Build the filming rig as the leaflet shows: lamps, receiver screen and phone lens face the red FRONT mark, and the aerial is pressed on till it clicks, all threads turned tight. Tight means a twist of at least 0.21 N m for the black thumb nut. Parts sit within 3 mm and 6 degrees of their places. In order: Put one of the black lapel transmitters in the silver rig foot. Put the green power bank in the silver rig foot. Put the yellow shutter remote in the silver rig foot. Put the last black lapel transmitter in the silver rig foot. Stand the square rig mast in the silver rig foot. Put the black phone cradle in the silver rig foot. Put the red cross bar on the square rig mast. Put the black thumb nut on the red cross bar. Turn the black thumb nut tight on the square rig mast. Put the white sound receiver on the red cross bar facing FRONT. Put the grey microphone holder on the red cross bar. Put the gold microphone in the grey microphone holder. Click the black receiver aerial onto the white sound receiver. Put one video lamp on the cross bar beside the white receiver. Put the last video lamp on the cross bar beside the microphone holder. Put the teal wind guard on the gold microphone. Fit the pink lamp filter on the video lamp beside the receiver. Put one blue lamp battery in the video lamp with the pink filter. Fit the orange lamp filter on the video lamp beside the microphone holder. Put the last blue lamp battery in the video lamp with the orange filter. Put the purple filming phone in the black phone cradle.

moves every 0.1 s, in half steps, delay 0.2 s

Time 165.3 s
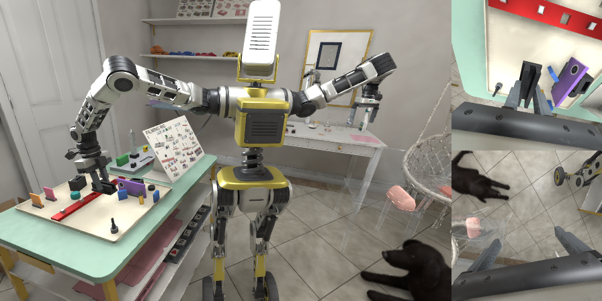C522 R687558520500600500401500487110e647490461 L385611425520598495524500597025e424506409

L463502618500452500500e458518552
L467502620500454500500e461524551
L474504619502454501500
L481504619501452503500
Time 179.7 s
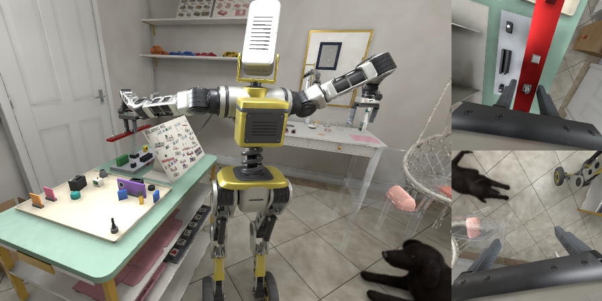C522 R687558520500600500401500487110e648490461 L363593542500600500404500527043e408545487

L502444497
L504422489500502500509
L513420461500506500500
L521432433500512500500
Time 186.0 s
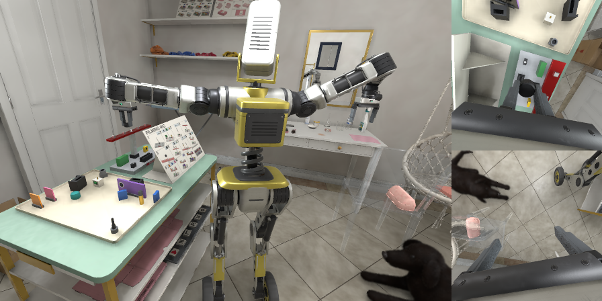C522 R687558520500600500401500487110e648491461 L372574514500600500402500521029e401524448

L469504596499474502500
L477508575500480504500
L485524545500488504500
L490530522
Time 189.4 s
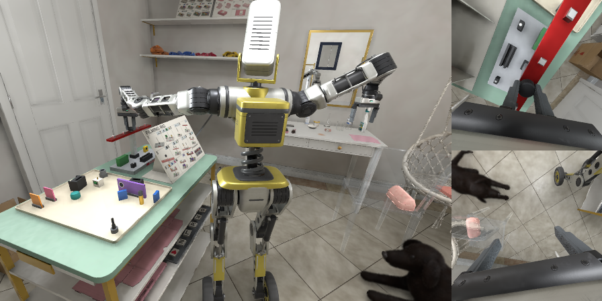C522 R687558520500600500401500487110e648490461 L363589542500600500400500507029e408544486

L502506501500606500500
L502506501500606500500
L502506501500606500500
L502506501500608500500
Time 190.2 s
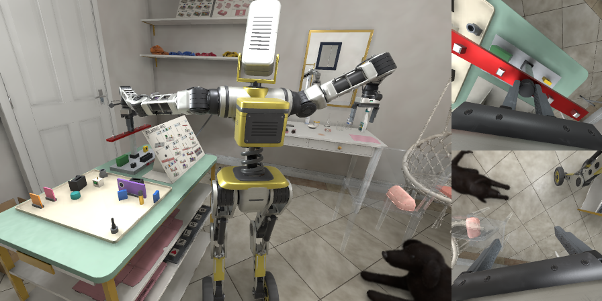C522 R687558520500600500401500487110e648490461 L363589542500600500504500600029e407542486

L503504499498606499500
L503504499498608499500
L503504499498608499500
L503504499498606499500
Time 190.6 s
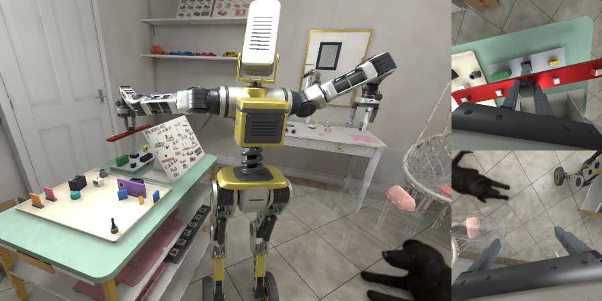C522 R687558520500600500401500487110e648490461 L363589542500600500575500567029e407541485

L503504499498606499500
L503504499498608499500
L501504498498608499500
L500504500498606499500
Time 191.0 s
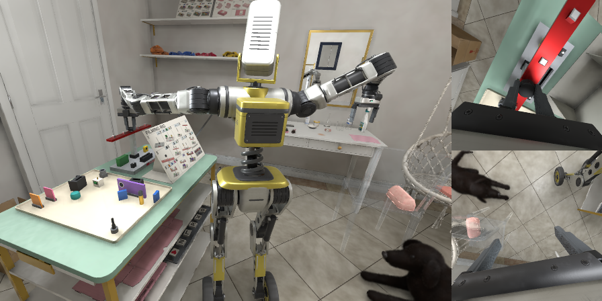C522 R687558520500600500401500487110e648490461 L363589542500600500600500492029e406540485

L500504500498606499500
L500504500498606499500
L500504500498606499500
L500504500498606499500
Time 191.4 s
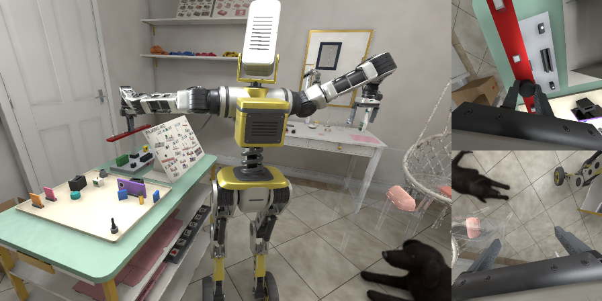C522 R687558520500600500401500487110e648490461 L363589542500600500563500422029e406540485

L500504500500608500500
L500502500499604502500
L499502502499588502500
L501502503500568500500
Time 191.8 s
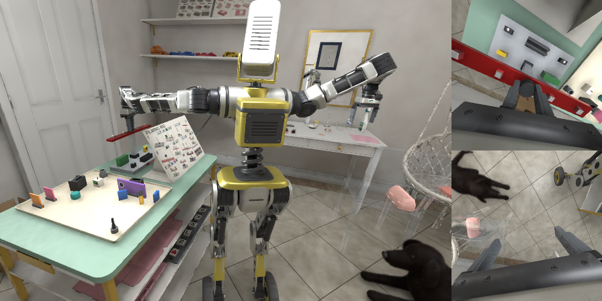C522 R687558520500600500401500487110e648490461 L363589542500600500487500401029e406539484

L501502503500538500500
L501502503499514502500
hold
hold
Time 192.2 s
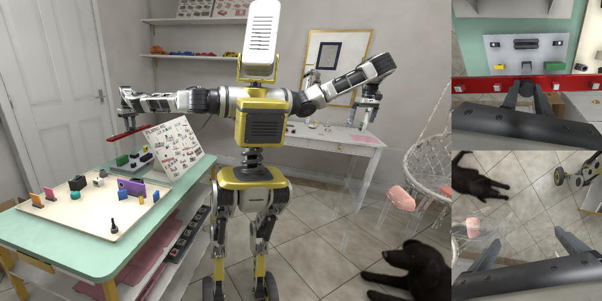C522 R687558520500600500401500487110e648490461 L363589542500600500449500414029e406539484

L500500500500500500500
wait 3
L499500502500500500512
hold
L500500500
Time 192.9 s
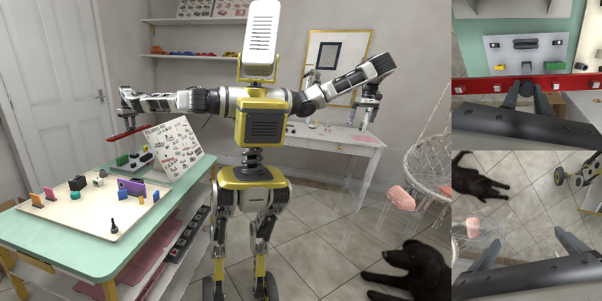C522 R687558520500600500401500488110e648490461 L363589542500600500448500415029e406539484

hold
L500500500500488500500
L500502500499464502500
L502502501499438502500
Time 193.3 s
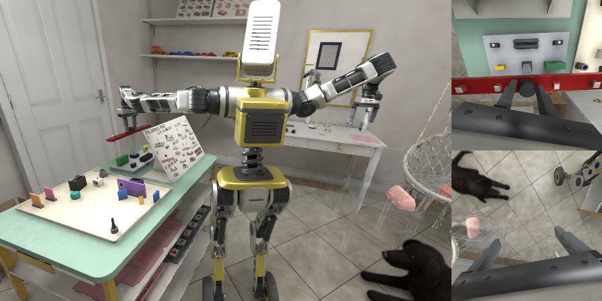C522 R687558520500600500401500488110e648490461 L363589542500600500448500415041e406539485

L500502500500412500500
L500500500500398500500
L500500500500394500500
L500500500500392500500
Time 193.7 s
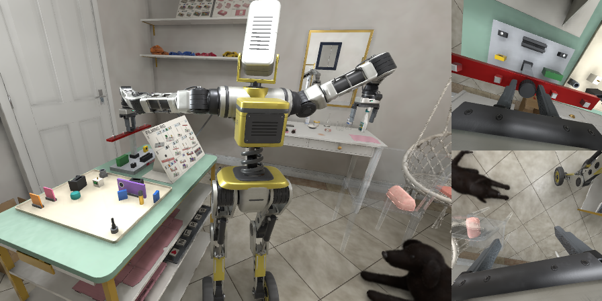C522 R687558520500600500401500487110e648490461 L363589542500600500491500400041e406539485

L500500500500392500500
L500500500500392500500
L500500500500394500500
L500500500499394502500
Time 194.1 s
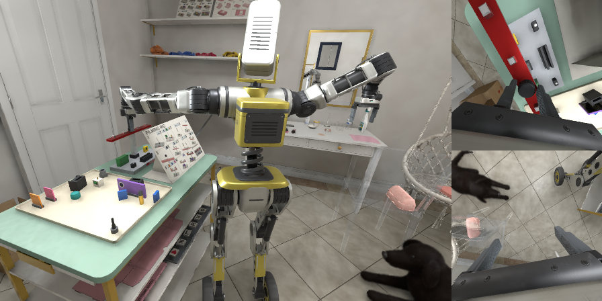C522 R687558520500600500401500487110e648490461 L363589542500600500567500425041e406539485

L500500500499392502500
L502500501502392501500
L500500500502392501500
L499498502500392500500
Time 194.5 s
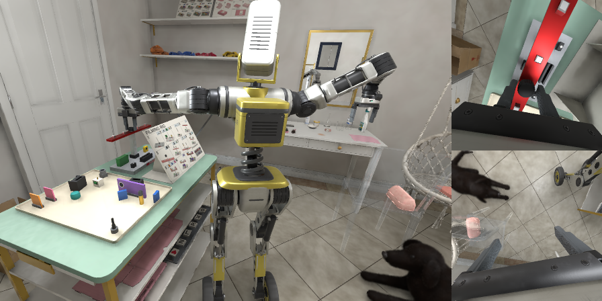C522 R687558520500600500401500487110e648490461 L363589542500600499600500498041e406540485

L500500500500394500500
L500500500500394500500
L498500499500392500500
L502500501500392500500
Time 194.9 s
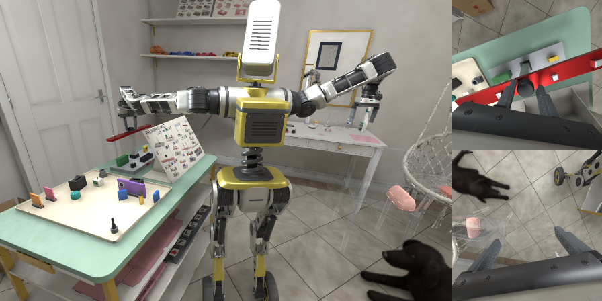C522 R687558520500600500401500487110e648490461 L363589543500600500569500572041e406540485

L502500501500392500500
L500500500500394500500
L500500500498394499500
L500500500498392499500
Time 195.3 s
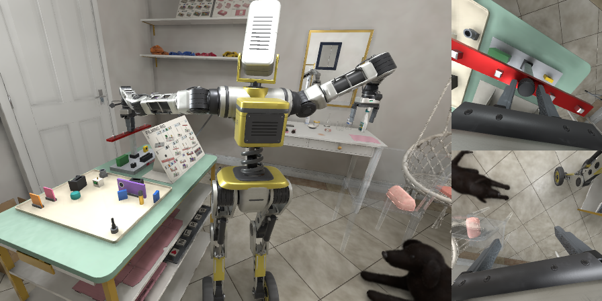C522 R687558520500600500401500487110e648490461 L363589542500600500493500600041e406541485

L500498500499392502500
L500500500499392502500
L498500499500392500500
L500500500500400500500
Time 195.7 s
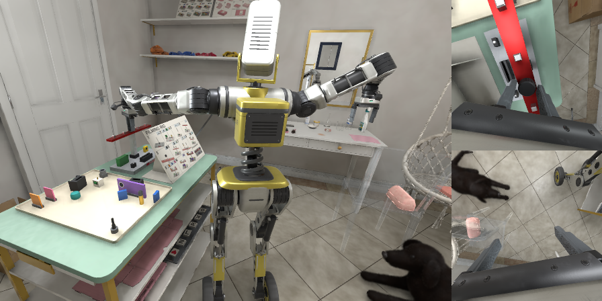C522 R687558520500600500401500487110e648490461 L363589543500600500422500563041e407541486

L500500500500418500500
L500500500500440500500
L501500498500470500500
hold
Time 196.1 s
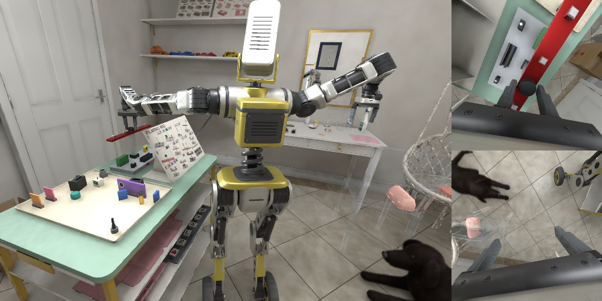C522 R687558520500600500401500487110e648490461 L363589543500600500400500494041e407542486

L500500500
L499500502500500500460
hold
hold
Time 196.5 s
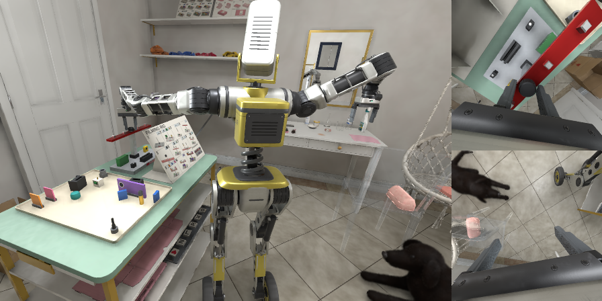C522 R687558520500600500401500487110e648490461 L363589542500600500402500481041e407542486

hold
L503500499500512500500
L503500499500538500500
L502500501500564500500
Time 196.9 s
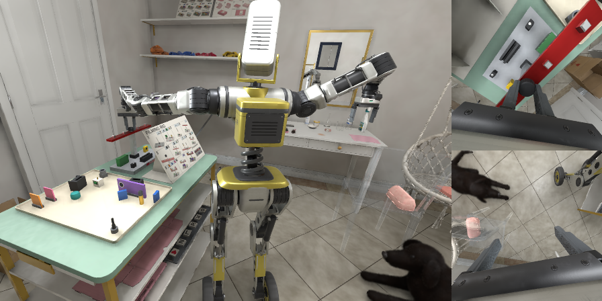C522 R687558520500600500401500487110e648490461 L363589542500600500402500482029e407542486

L502500501500588500500
L502500501500604500500
L502500501500610500500
L502500501500610500500
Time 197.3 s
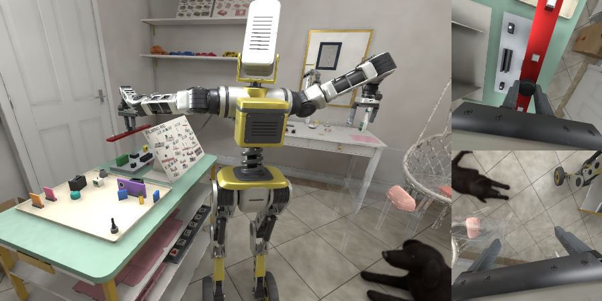C522 R687558520500600500401500487110e648490461 L363589542500600500406500535029e407542486

L502500501499608497500
L500500500498608499500
L500500500500610500500
L499500502500610500500
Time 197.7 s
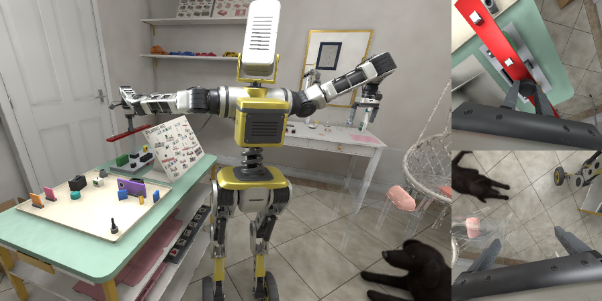C522 R687558520500600500401500487110e648490461 L363589542500600500463500593029e407541485

L501500503500608500500
L501500503500608500500
L501500503500608500500
L501500503500608500500
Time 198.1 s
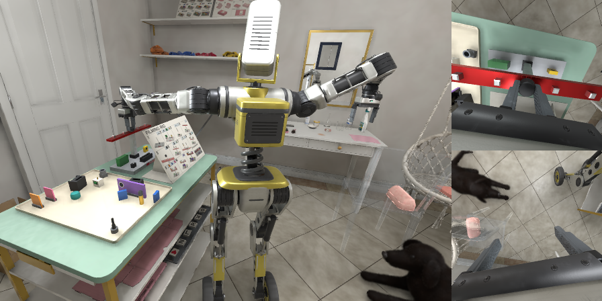C522 R687558520500600500401500487110e648490461 L363589542500600500544500590029e406540485

L501500503500610500500
L501500503501610498500
L501500503501608498500
L502500504501608498500
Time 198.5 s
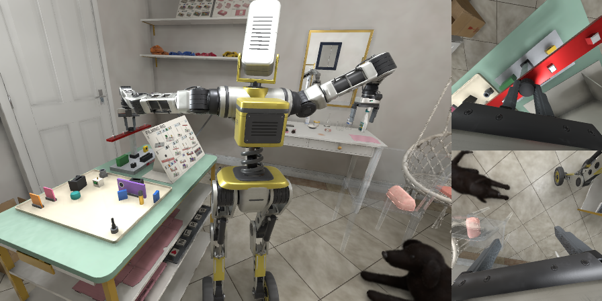C522 R687558520500600500401500487110e648490461 L363589542500600499596500527029e406540485

L502500504501610498500
L502500504501610498500
L502500504501608498500
L502500504499608497500
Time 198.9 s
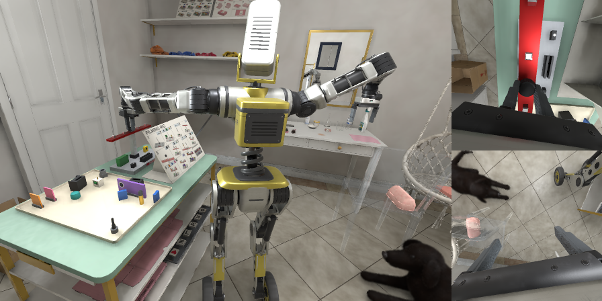C522 R687558520500600500401500487110e648490461 L363589542500600500585500447029e406539484

L502500504499610497500
L503500502500610500500
L503500502500608500500
L503500502498602499500
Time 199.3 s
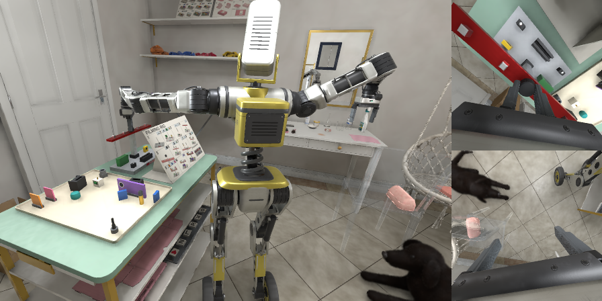C522 R687558520500600500401500487110e648490461 L363589542500600500518500402029e406538485

L503500502498584499500
L503500502498560499500
L503500502498530499500
hold
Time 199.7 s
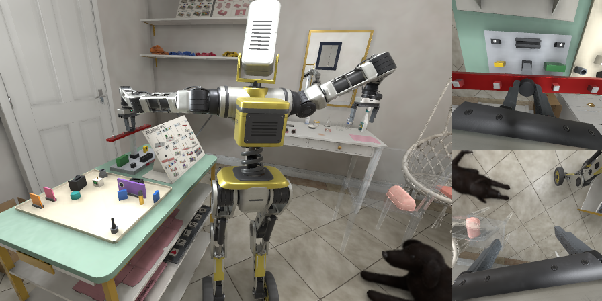C522 R687558520500600500401500487110e648490461 L363589542500600500451500413029e406538484

hold
L503500502498500499512
hold
hold
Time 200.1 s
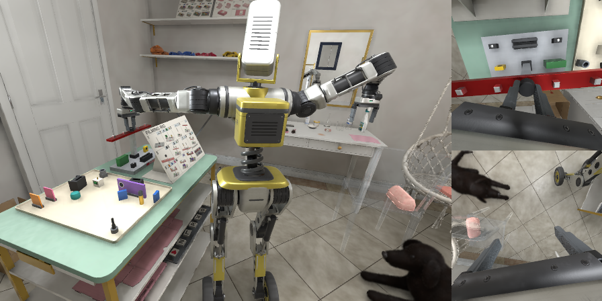C522 R687558520500600500401500487110e648490461 L363589542500600500444500417029e406538484

L499500497
L499500497500498500500
L498500499500478500500
L500500500500450500500
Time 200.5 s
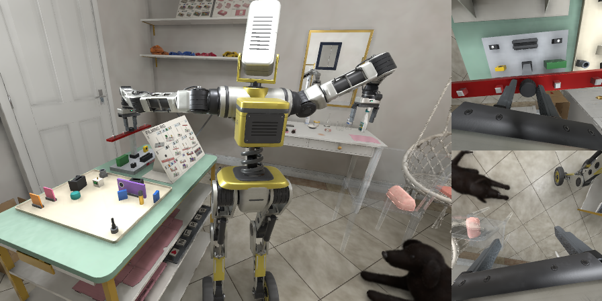C522 R687558520500600500401500488110e648490461 L363589543500600500444500417041e406538485

L502500501500422500500
L500500500500402500500
L500500500500394500500
L500500500499392502500
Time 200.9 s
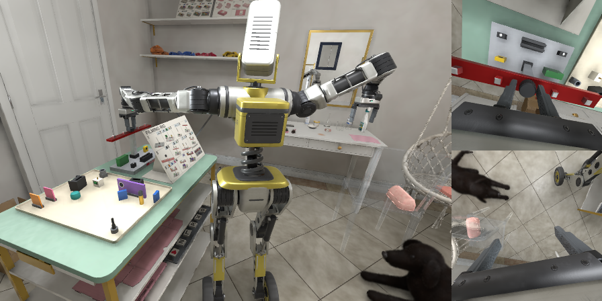C522 R687558520500600500401500487110e648490461 L363589543500600500486500401041e406538485

L500500500499392502500e502508501
L500500500500392500500
L500500500500392500500
L500500500500392500500
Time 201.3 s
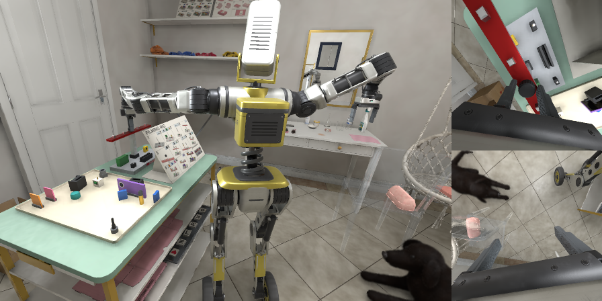C522 R687558520500600500401500487110e648490461 L363589543500600500563500423041e406539485

L500500500499392502500
L500500500499392502500
L500500500502392501500
L500500500502392501500
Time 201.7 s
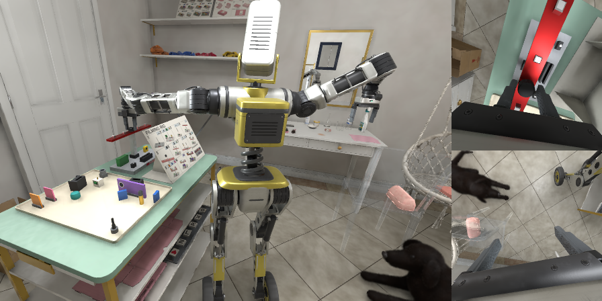C522 R687558520500600500401500487110e648491461 L363589542500600499600500495041e406540485

L500500500500392500500
L500500500500392500500
L500500500500392500500
L500500500500392500500
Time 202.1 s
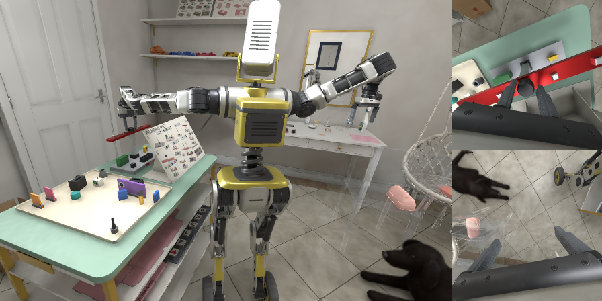C522 R687558520500600500401500487110e648491461 L363589542500600500571500570041e406540485

L500500500500392500500
L500500500499392502500
L500500500500392500500
L500500500500392500500
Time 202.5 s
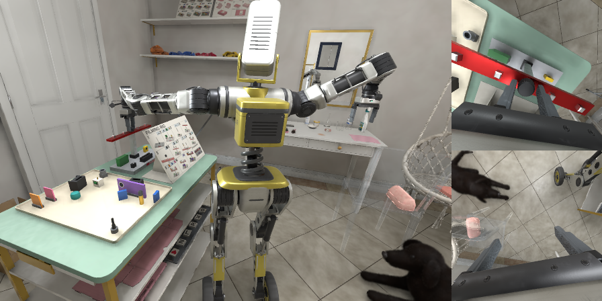C522 R687558520500600500401500487110e648491461 L363589542500600500496500600041e406541485

L501500498498390499500
L500500500500390500500
L500500500500392500500
L500500500500394500500
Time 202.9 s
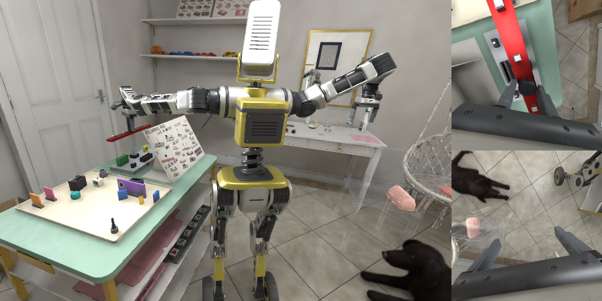C522 R687558520500600500401500487110e648491461 L363589542500600500423500564041e407541486

L500502500500406500500e504512505
L500500500500426500500
L500500500500456500500
L500500500500484500500
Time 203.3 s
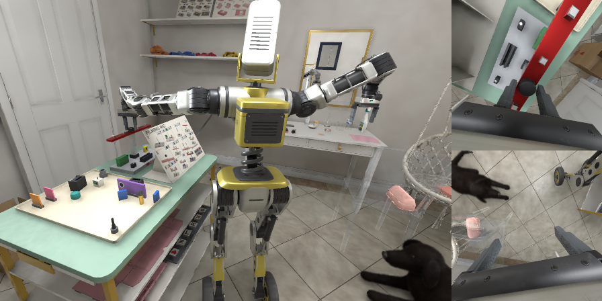C522 R687558520500600500401500487110e648490461 L363589542500600500400500494041e407543486

hold
L500500500500500500460
hold
hold
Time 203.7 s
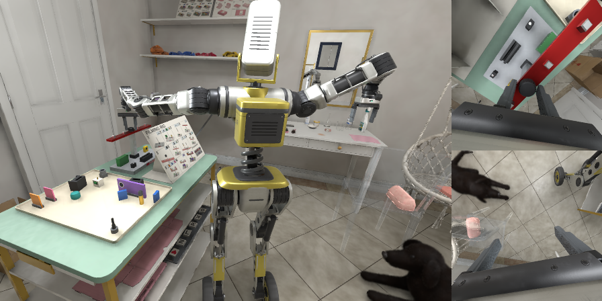C522 R687558520500600500401500487110e648490461 L363589542500600500402500481040e407543486

hold
L503500499500502500500
L503500499500524500500
L503500499498552499500
L503500499498578499500
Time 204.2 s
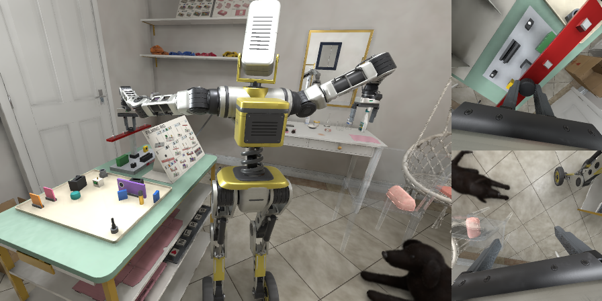C522 R687558520500600500401500487110e648490461 L363589542500600500401500484029e407543486

L503500499500598500500
L503500499500608500500
L502500501498610499500
L500500500498608499500
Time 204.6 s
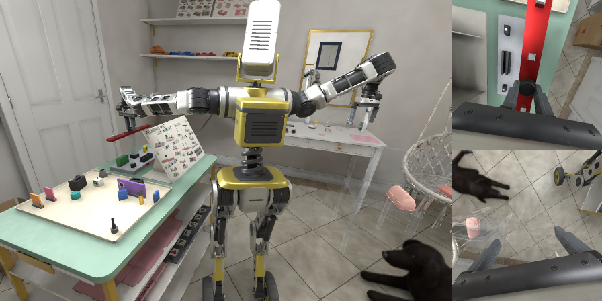C522 R687558520500600500401500487110e648490461 L363589542500600500411500545029e407543486

L500500500500608500500
L500500500500610500500
L500500500498610499500
L499500502500608500500
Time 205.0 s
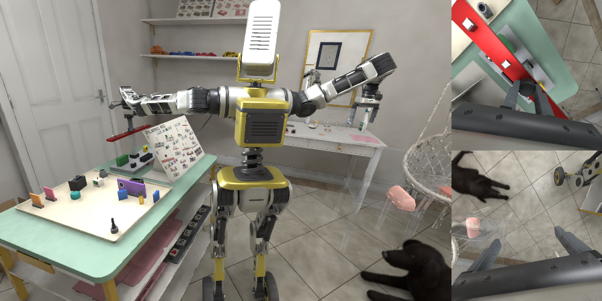C522 R687558520500600500401500487110e648490461 L363589542500600500474500596029e407542485

L499500502500608500500
L501500503500608500500
L501500503500608500500
L501500503500610500500
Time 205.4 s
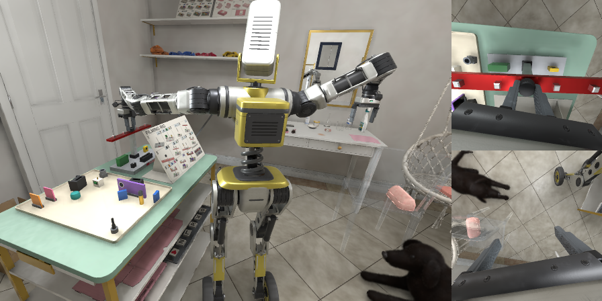C522 R687558520500600500401500487110e648490461 L363589542500600500554500584029e406541485

L501500503500610500500
L500500504500608500500
L501500505500608500500
L502500504500610500500
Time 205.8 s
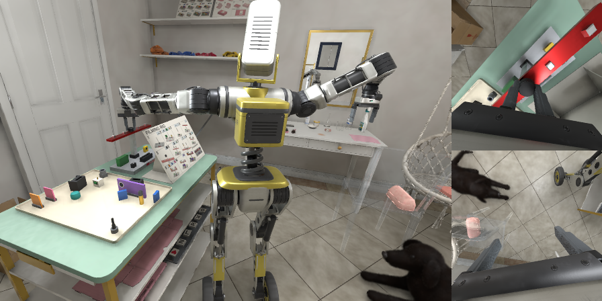C522 R687558520500600500401500487110e648490461 L363589542500600500599500517029e406540484

L502500504500610500500
L502500504498608499500
L502500504498608499500
L504500505498610499500
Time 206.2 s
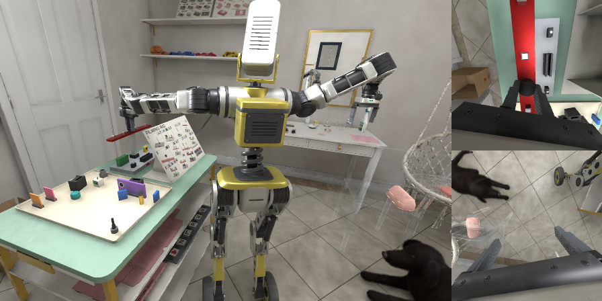C522 R687558520500600500401500487110e647490461 L363589542500600500579500439029e406540484

L505500503498610499500
L503500502498610499500
L503500502498608499500
L503500502498594499500
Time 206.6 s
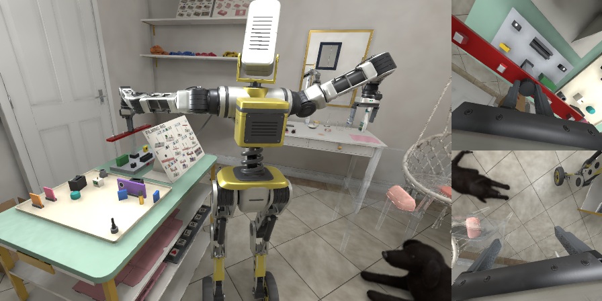C522 R687558520500600500401500487110e648490461 L362589542500600500508500400029e406539484

L503500502498574499500
L503500502498544499500
L504500500498518499500
hold
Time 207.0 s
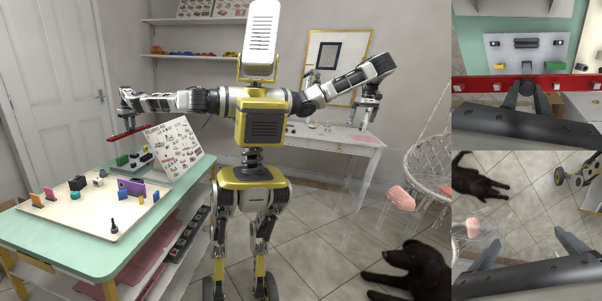C522 R687558520500600500401500488110e648490461 L363589542500600500447500415029e406538485

hold
L500500500500500500500
hold
hold
hold
